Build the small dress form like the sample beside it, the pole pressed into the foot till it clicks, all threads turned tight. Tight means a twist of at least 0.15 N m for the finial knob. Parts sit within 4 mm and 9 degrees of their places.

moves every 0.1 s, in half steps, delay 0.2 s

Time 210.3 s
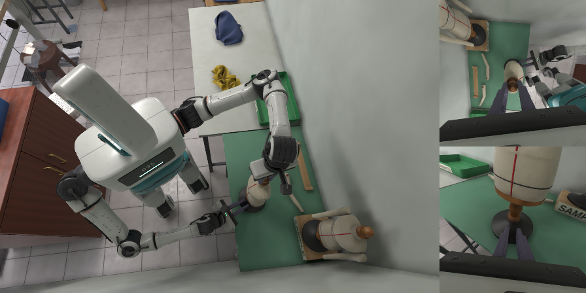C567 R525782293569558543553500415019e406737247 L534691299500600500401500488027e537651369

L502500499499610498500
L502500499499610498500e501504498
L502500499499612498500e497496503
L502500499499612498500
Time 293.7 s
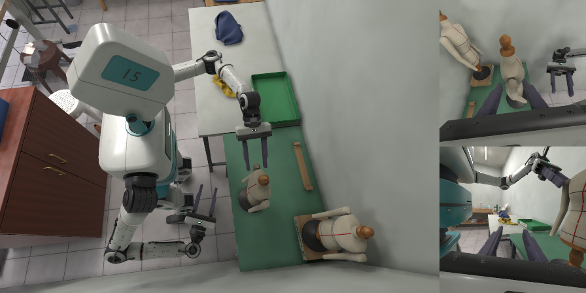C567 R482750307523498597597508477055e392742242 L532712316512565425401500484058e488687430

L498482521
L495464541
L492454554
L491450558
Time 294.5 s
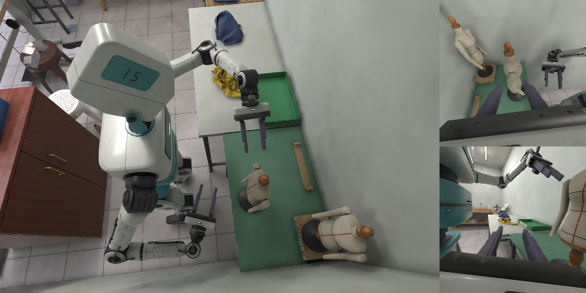C567 R482750307523498597597508477055e392742242 L529697333512565425401500484058e482682442

hold
hold
hold
hold
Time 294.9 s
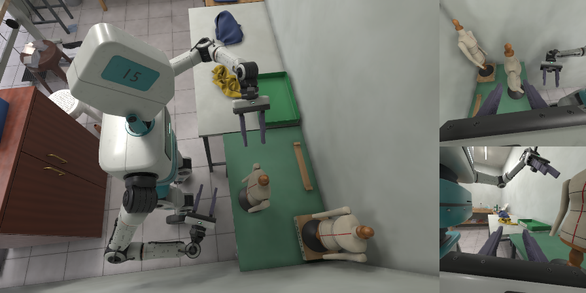C567 R482750307523498597597508477055e392742242 L529696335512565425401500484058e481682443

hold
hold
hold
hold
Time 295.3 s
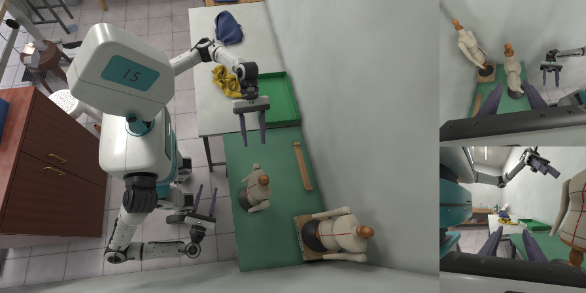C567 R482750307523498597597508477055e392742242 L529696335512565425401500484058e481682443

hold
hold
hold
hold
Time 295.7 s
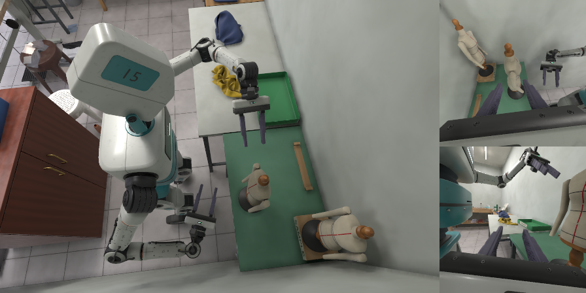C567 R482750307523498597597508477055e392742242 L529696335512565425401500484058e481682443

done
